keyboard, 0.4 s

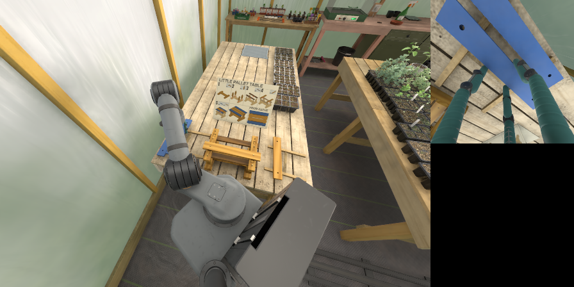R -234 776 632, 0 100 1, -96 0 29, 71. Base. Camera 834, 0 81 58, 100 0 0

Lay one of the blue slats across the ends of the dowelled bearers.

> d34 r75 s8 e15 x10
